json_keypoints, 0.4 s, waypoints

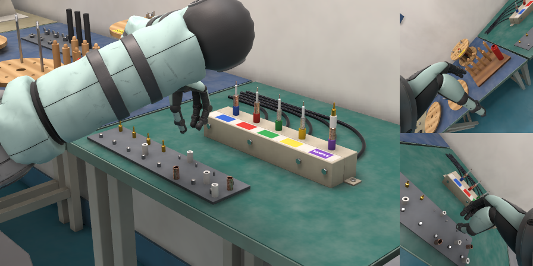R 538 -89 102, 2 0 -100, 100 -1 2, 17, tips 13 25 104, 20 54 106, 5 54 105. L 373 467 290, 0 0 -100, -100 0 0, 81, tips 13 10 103, 18 -89 104, 3 -90 105. Base. Camera -185 -946 544, 61 70 -38, 75 -66 -2
{"right": {"points": [535.9, -88.5, 221.7, 519.4, -88.4, 101.4, 556.1, -88.6, 102.0], "thumb": [12.8, 24.8, 104.3], "index": [19.9, 54.1, 105.6], "middle": [5.0, 54.2, 105.4]}, "left": {"points": [372.7, 466.8, 410.4, 322.2, 466.5, 290.5, 422.8, 466.5, 290.3], "thumb": [12.7, 10.3, 103.3], "index": [17.8, -89.0, 104.3], "middle": [3.5, -89.5, 105.2]}, "base": [0.0, 0.0, 0.000]}

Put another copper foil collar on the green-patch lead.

{"right": {"points": [498.1, -91.6, 177.9, 479.6, -91.6, 57.8, 517.3, -91.8, 58.0], "thumb": [12.8, 24.6, 104.3], "index": [20.3, 54.8, 105.1], "middle": [5.0, 55.3, 105.2]}, "left": {"points": [373.1, 466.6, 410.0, 322.7, 466.5, 290.0, 423.3, 466.5, 289.9]}, "base": [0.0, -0.5, 0.000]}
